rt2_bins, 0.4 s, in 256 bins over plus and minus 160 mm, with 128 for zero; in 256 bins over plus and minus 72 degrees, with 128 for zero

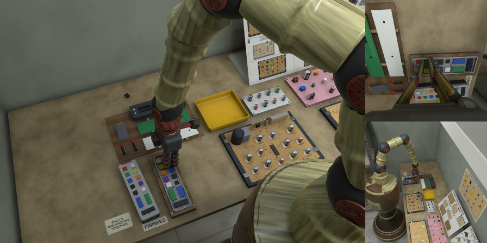R 424 -219 44, 0 0 -100, -56 83 0, 15. Base. Camera 290 287 957, 11 -59 -80, -98 -21 2

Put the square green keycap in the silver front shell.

0 128 128 125 128 128 128 232 128 128 128
